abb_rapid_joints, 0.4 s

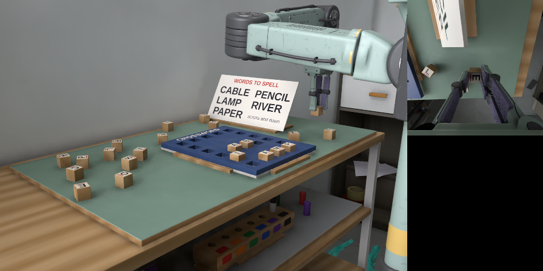R joints -36 96 83 105 -97 -95 89, 697 -139 99, 1 0 -100, 38 -93 1, 25. Torso joints 609. Base. Camera -298 618 335, 90 -36 -27, -37 -93 -1
MoveAbsJ [-36.3,95.8,83.0,104.9,-96.8,-94.9,88.6], vmax, fine, tool0;
g_MoveTo 24.9;
Set_torso [609.0];
Set_base [0.0,0.0,0.0];

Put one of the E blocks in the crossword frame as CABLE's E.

MoveAbsJ [-49.5,96.4,82.6,115.9,-99.1,-93.9,52.7], vmax, fine, tool0;
g_MoveTo 16.1;
Set_base [-0.1,0.0,0.0];
